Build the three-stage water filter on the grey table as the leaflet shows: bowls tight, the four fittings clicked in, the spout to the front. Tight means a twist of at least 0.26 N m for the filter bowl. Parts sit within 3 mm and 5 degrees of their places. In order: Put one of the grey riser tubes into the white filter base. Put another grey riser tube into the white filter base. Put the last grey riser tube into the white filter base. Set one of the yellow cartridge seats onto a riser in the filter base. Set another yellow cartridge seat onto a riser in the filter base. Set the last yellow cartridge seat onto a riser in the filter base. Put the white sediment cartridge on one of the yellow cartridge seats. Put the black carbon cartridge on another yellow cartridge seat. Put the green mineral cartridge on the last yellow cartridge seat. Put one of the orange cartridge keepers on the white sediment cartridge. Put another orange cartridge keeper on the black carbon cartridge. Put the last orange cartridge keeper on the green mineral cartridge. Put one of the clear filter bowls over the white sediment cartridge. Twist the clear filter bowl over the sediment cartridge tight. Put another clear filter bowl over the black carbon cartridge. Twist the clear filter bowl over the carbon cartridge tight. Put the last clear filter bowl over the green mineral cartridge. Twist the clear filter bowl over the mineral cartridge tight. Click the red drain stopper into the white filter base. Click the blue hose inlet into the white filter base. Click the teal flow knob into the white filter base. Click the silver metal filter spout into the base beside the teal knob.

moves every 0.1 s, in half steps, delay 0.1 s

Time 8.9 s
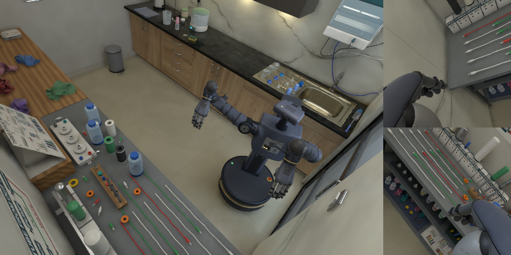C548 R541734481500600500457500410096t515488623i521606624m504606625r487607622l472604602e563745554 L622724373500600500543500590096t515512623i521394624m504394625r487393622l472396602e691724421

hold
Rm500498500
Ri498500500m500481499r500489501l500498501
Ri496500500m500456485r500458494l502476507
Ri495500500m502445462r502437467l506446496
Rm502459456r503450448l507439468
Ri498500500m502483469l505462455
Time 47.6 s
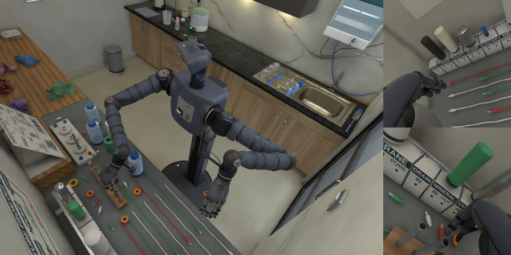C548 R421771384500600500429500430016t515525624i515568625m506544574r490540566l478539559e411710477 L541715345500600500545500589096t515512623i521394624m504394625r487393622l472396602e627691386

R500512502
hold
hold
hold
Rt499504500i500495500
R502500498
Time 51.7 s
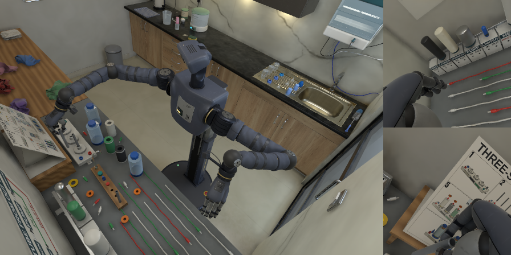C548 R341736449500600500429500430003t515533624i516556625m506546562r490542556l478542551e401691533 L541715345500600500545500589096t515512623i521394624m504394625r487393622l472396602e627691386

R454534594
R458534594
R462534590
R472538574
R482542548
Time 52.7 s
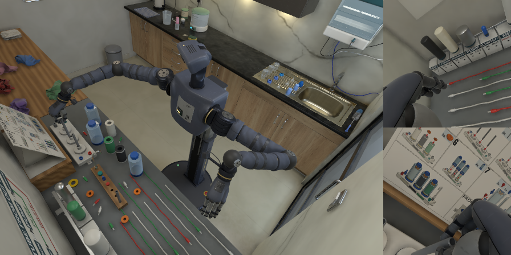C548 R328750476500600500429500430003t516533624i516556625m506546562r490543556l478542551e405695545 L541715345500600500545500589096t515512623i521394624m504394625r487393622l472396602e627691386

R502502506
R504506514
R504508516
R502510508
R500512502e500496500
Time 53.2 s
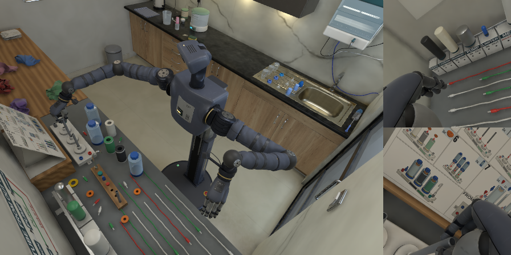C548 R329752479500600500428500430003t516533624i516556625m506546562r490543556l478542551e406695547 L541715345500600500545500589096t515512623i521394624m504394625r487393622l472396602e627691386

R500514500
R500514500
R500516500
R500510500
R500504500
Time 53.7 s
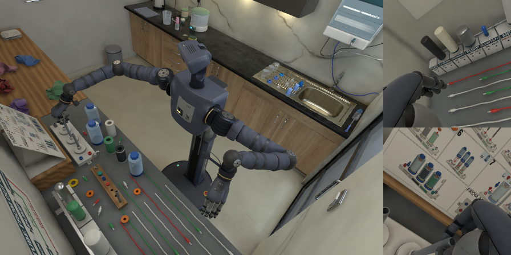C548 R329756479500600500429500430003t516533624i516556625m506546562r490543556l478542551e406696547 L541715345500600500545500589096t515512623i521394624m504394625r487393622l472396602e627691386

hold
hold
R500516500t501512497
R500534500
R500542500
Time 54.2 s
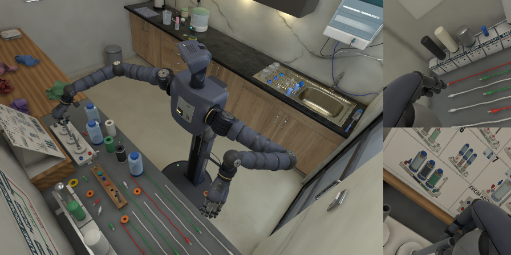C548 R329760479500600500428500430003t515533624i516556625m506546562r490543556l478542551e406697546 L541715345500600500545500589096t515512623i521394624m504394625r487393622l472396602e627691386

R500538500
R500522502
hold
hold
hold
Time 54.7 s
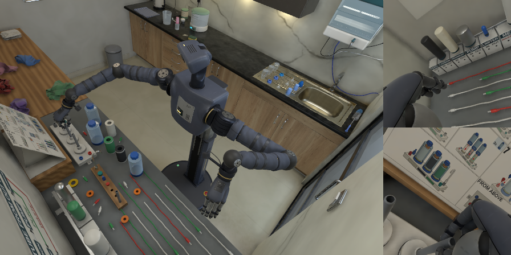C548 R329764479500600500429500430003t515533624i516557625m506546562r490543556l478542551e406699545 L541715345500600500545500589096t515512623i521394624m504394625r487393622l472396602e627691386

Rt501509497i501492497
R500500500t500503499i500497499
Rt500499500i500501500
R500496500t500498500i500502500
R500478500t500497500i499503500
R500460498t500496500i499504500
R506448488t500493500i499509500m500499505r500499504l501498504
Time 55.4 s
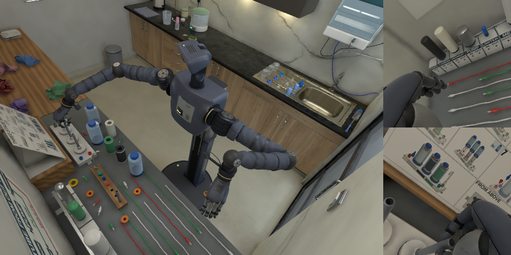C548 R329759479500600500428500430009t515529624i515561625m506545562r490543556l478542551e406697546 L540715345500600500545500589096t515512623i521394624m504394625r487393622l472396602e627691386

R516448472t500496500m500498507l500499503
R530462448m500497506r500498507l501498506
R544478428500500498500i500502500m500500505r500499503l500500503
R554490416m500500505r500500502l500500503e488492474
R558494414m500501504r500500502l500500502
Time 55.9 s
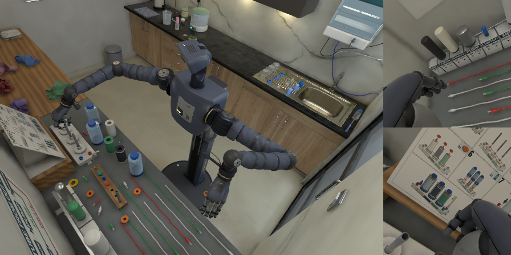C548 R340751461500600500428500430015t515525624i515568626m506543572r490541562l478540557e404695543 L540715345500600500545500589096t515512623i521394624m504394625r487393622l472396602e627691386

R560496414
R562500414m500500501r500500502
R562502414m500500501r500500502l501500501
R564504416
R568506418e490504454
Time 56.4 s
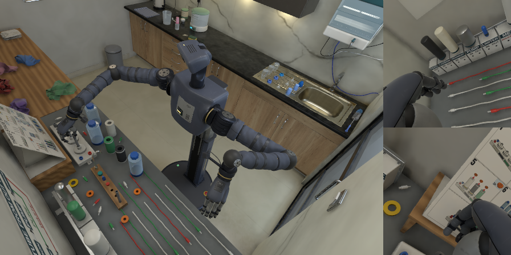C548 R358751438500600500428500430015t515525624i515568626m506543574r490541565l479540559e401697532 L541715345500600500545500589096t515512623i521394624m504394625r487393622l472396602e627691386

R568506420l500499501e490504446
R570504422e492506442
R572504422
R574504424
R574504426
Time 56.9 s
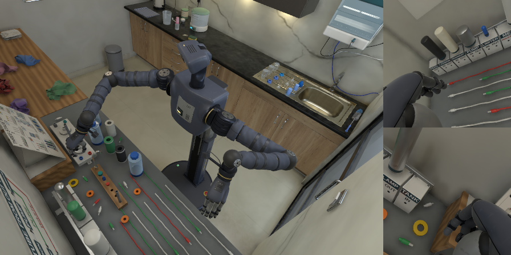C548 R376753418500600500428500430015t515525624i515568626m506543574r490540566l478539560e400699516 L541715345500600500545500589096t515512623i521394624m504394625r487393622l472396602e627691386

R576504428
R578504428e506506430
R578504430e510506426
R578502432e514506426
R582504434e518508428
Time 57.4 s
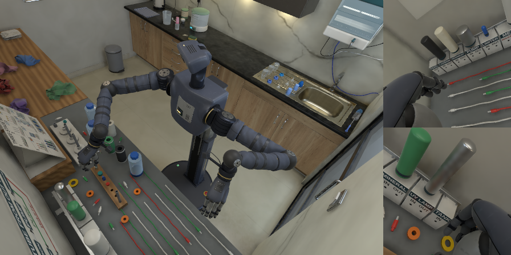C548 R400754397500600500428500430015t515525624i515568626m506543574r490540566l478539560e402701496 L541715345500600500545500589096t515512623i521394624m504394625r487393622l472396602e627691386

R584504436e524510422
R584504438e528508424
R584506440e532508426
R582508444e536508428
R574512450
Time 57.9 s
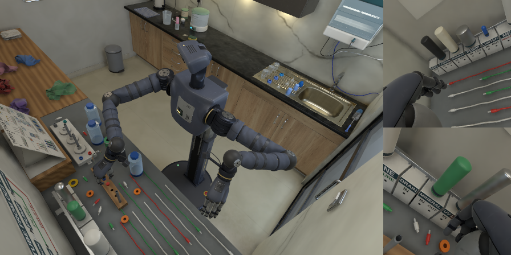C548 R421755382500600500428501430015t515525624i515568626m506543574r490540566l478539560e410704476 L541715345500600500545500589096t515512623i521394624m504394625r487393622l472396602e627691386

R554522464
R532530480
R514522492
hold
hold
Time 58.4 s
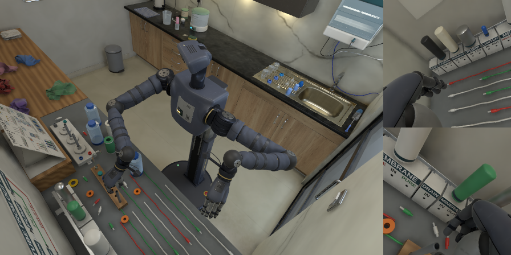C548 R429760376500600500429500430015t515525624i515568626m506543574r490540566l478539560e416707469 L541715345500600500545500589096t515512623i521394624m504394625r487393622l472396602e627691386

hold
R500514500
R500530502
R500536502
R500536500
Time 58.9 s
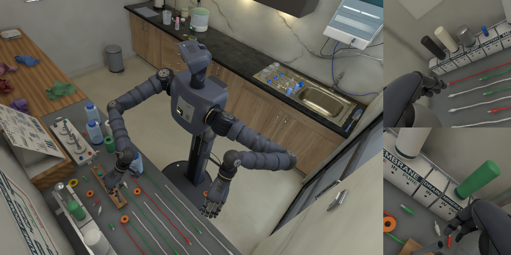C548 R429766376500600500429500430015t515525624i515568626m506543574r490540566l478539560e416710469 L541715345500600500545500589096t515512623i521394624m504394625r487393622l472396602e627691386

R500534500
R500532502e504510500
R500518500
hold
R502500500
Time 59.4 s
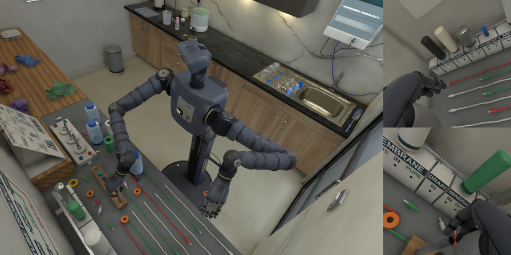C548 R429772376500600500429500430015t515525624i515568626m506543574r490540566l478539560e417712469 L541715345500600500545500589096t515512623i521394624m504394625r487393622l472396602e627691386

hold
Rt500504500i500495500
Rt500505500
Rt500505500i500494500
Rt500504500i500494500
Rt500504500i501494500
Rt500504500i501494500
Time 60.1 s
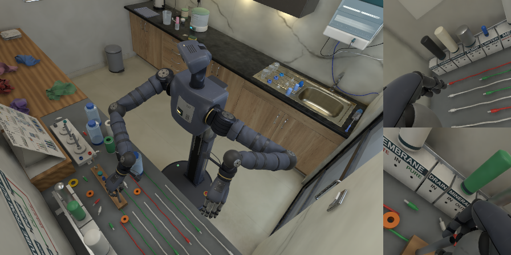C548 R429772376500600500429500430006t515531624i515561626m506543574r490540566l478539560e417712469 L541715345500600500545500589096t515512623i521394624m504394625r487393622l472396602e627691386

Rt500504500i501494500
Rt500503499i500496499l500500499
Rt501507498i501492497m500500498r500500498l501501498
Rt501512496i502489495m500500497r500500497l501500497
R500496502m500500497l501501497
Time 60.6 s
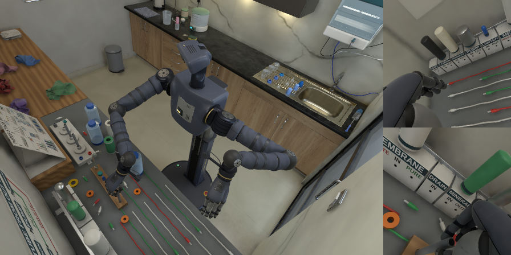C548 R429772376500600500429500430003t515533625i516557626m506544573r490541565l479539559e417712469 L541715345500600500545500589096t515512623i521394624m504394625r487393622l472396602e627691386

R500478502t501513496i502488496m500500497r500500497
R500458500m500500497r500500497l501500498
R498442500500500502500m500500497l500500498
R494432504m500500497r500500497l500500498
R480436512500502500500e480462512
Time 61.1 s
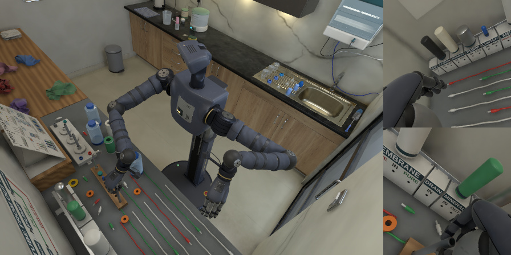C548 R429762376500600500429500430002t515534624i516557626m507544568r490540560l479540555e415707469 L541715345500600500545500589096t515512623i521394624m504394625r487393622l472396602e627691386

R462446522500506500500m500500497r500501497l500501498
R440458536500508500500
R420470548500510498500t502512497m500500497l500501498
R410476556500514498500
R410476558500514500500m500501498r500501499l500501499e470482562
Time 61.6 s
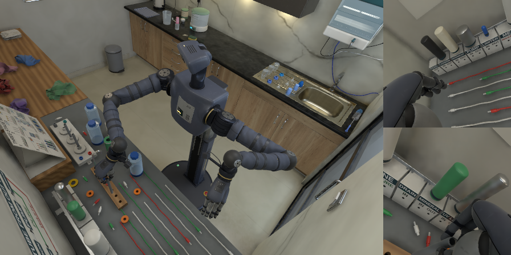C548 R411749387500600499423500437002t515534624i516557626m507544564r490541557l478541552e407701481 L541715345500600500545500589096t515512623i521394624m504394625r487393622l472396602e627691386

R412476558502512500500e474478558
R416476560502512500500e478484558
R416478562500512500500r499501499e480484564
R416478564500512500500
R416476566500514502500
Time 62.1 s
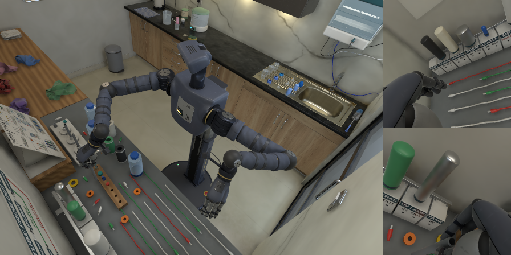C548 R389743402500600500416500445002t515534625i516557626m507545563r490542556l478542551e401696498 L541715345500600500545500589096t515512623i521394624m504394625r487393622l472396602e627691386

R418478568500514500500
R420478568500512500500
R422478570502512500500
R422480572500512500500e496482552
R422484574500512500500
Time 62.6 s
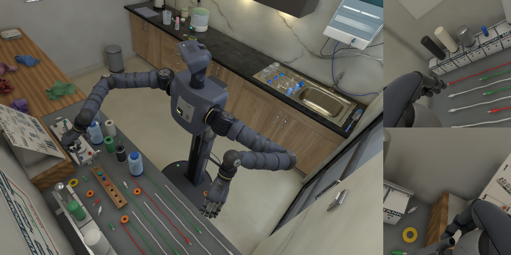C548 R365737423500600500410500457002t515534625i516557626m507545563r489543556l478542551e399693514 L541715345500600500545500589096t515512623i521394624m504394625r487393622l472396602e627692386

R424490576500512500500
R426496578500512500500
R428502580500512502500t503512496
R428504582500512502500e506496544
R430508582500514500500e506494538
